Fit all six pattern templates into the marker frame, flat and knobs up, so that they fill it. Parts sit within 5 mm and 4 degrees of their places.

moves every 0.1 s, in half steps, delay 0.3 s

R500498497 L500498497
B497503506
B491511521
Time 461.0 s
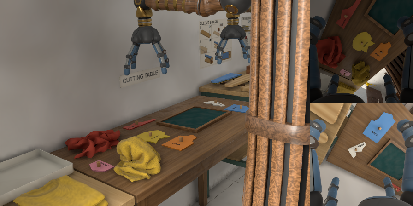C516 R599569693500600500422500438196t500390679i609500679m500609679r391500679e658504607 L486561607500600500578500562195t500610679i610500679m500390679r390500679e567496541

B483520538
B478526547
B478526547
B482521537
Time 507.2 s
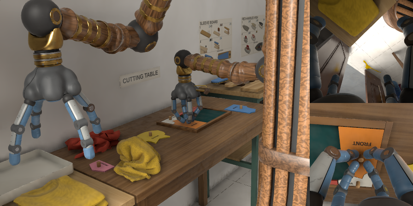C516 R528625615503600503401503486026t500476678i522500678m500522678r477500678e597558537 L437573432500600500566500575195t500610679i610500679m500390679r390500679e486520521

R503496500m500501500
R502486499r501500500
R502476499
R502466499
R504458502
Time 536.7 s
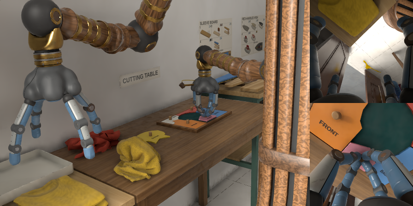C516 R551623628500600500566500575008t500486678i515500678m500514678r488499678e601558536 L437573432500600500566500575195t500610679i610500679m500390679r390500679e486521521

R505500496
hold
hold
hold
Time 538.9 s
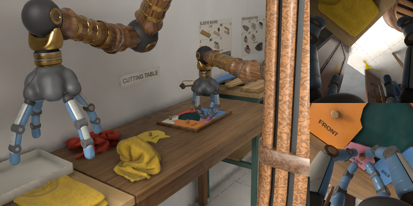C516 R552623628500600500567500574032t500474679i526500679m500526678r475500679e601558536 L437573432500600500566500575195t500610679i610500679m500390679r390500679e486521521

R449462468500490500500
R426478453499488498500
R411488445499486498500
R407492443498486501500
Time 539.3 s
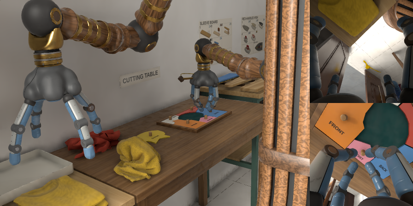C516 R550615627500600500565500576033t500474679i526500679m500526678r475500679e600558536 L437573432500600500566500575195t500610679i610500679m500390679r390500679e486521521

R408494442498488501500
R409496443498488501500
R409498443500486503500
R409502443500486503500
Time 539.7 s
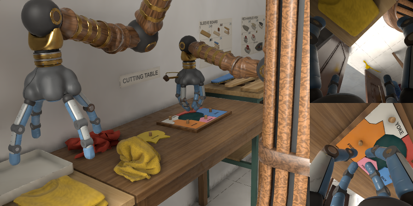C516 R532610616501600500558499582033t500474679i526500679m500526678r475500679e599558539 L437573432500600500566500575195t500610679i610500679m500390679r390500679e486521521

R409508443500488503500
R409512443498488501500
R418512447498488501500e466490547
R430508455500490503500
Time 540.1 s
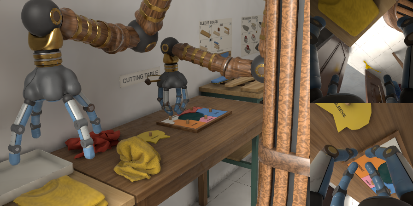C516 R512610603501600500549499587033t500474679i526500679m500526678r475500679e594558544 L437573432500600500566500575195t500610679i610500679m500390679r390500679e486521521

R446506467500492503500
R462504474498494504500
R478502487
R493500495
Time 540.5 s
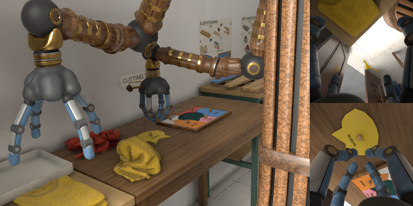C516 R490612590501600501541499591033t500474679i526500679m500526678r475500679e586556553 L436573432500600500566500575195t500610679i610500679m500390679r390500679e486520521

R500498500498498501500
hold
hold
hold
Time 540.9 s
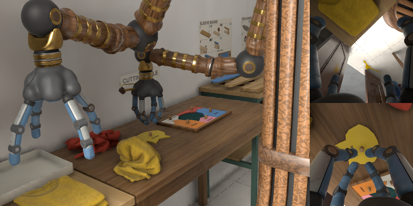C516 R484613586500600500538500592033t500474679i526500679m500526678r475500679e583555556 L436573432500600500566500575195t500610679i610500679m500390679r390500679e486520521

hold
R503500500
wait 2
R503498500
hold
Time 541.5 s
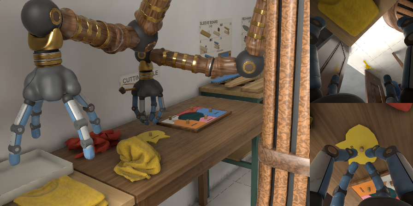C516 R484613587500600500537500593033t500474679i526500679m500526678r475500679e583555556 L436573432500600500566500575195t500610679i610500679m500390679r390500679e486520521

R503500500
R502512499
R502528499
R503538500
R503540500
R502536499
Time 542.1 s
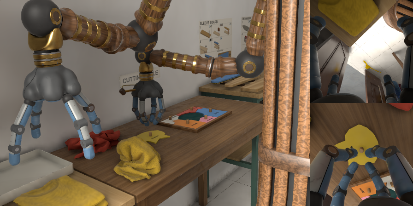C516 R484616587500600499537500593033t500474679i526500679m500526678r475500679e584555556 L437573432500600500566500575195t500610679i610500679m500390679r390500679e486520521

R503532497
R503522500
R503512500
hold
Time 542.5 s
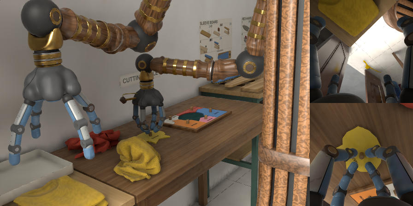C516 R484623587500600499537500593033t500474679i526500679m500526678r475500679e584555555 L436573432500600500566500575195t500610679i610500679m500390679r390500679e486520521

hold
Rt500502500i498500500m500498500r503500500
Rt500504500i495500500m500496500r505500500
Rt500504500
R502500499t500504500i495500500m500496500r505500500
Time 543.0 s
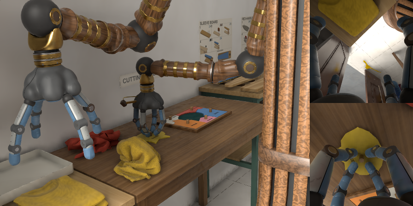C516 R484627587500600500537500593033t500474679i526500679m500526678r475500679e584555555 L436573432500600500566500575195t500610679i610500679m500390679r390500679e486520521

Rt500504500i495500500m500496500r505500500
Rt500504500i495500500m500496500r505500500
R503498500t500504500i495500500m500495500r506500500
Rt500504500i494500500m500495500r506500500
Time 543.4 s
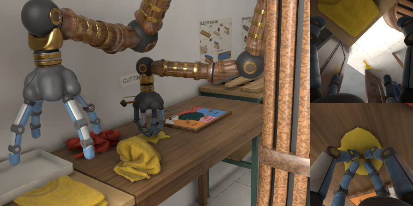C516 R484627587500600500537500593025t500478679i521500679m500522679r479500679e584555555 L436573432500600500566500575195t500610679i610500679m500390679r390500679e486520521

Rt500504500i494500500m500495500r506500500
Rt500504500i499500499m500495500r501500499
Rm500499499
Rt500504497i489500494m500492495r511500494
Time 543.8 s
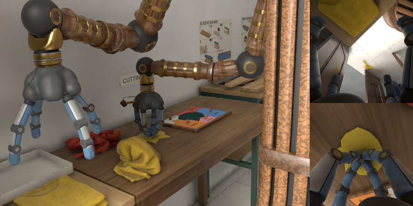C516 R484627587500600500537500593016t500483679i516500679m500518679r484500679e584555555 L436573432500600500566500575195t500610679i610500679m500390679r390500679e486520521

Rt500509494i481500490m499484491r519500490
Rt500513491i476500486m499479487r524500486
hold
Rm500480488
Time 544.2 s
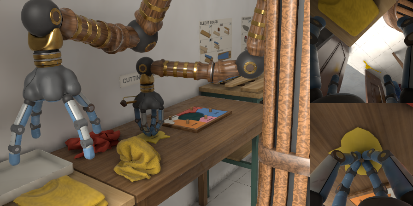C516 R484627587500600500537500593011t500486679i516500679m501516679r485500680e584555555 L437573432500600500566500575195t500610679i610500679m500390679r390500679e486520521

Rt500512493i478500487
R502490499
R502478499
R503464500
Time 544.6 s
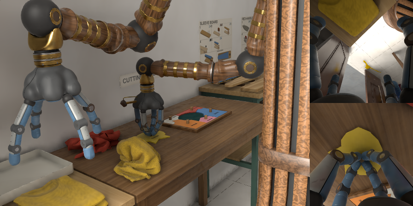C516 R484627587500600500537500593008t500487678i514500679m500514678r487500679e584555555 L436573432500600500566500575195t500610679i610500679m500390679r390500679e486520521

R503456500
R502462499
R502472499
R501484502
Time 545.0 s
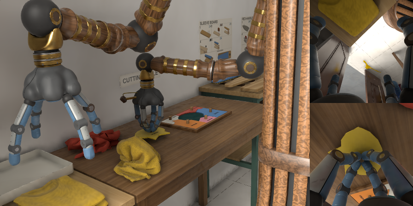C516 R485621587500600500537500593008t500486678i514500679m500514678r487500679e584555555 L436573432500600500566500575195t500610679i610500679m500390679r390500679e486520521

hold
hold
hold
R512492511
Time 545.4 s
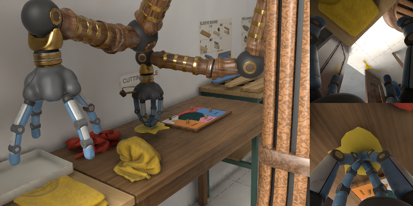C516 R484616587500600500537500593008t500486678i514500679m500514678r487500679e584555555 L436573432500600500566500575195t500610679i610500679m500390679r390500679e486520521

R525486523
R538482538
R549478548
R556476560502498499500
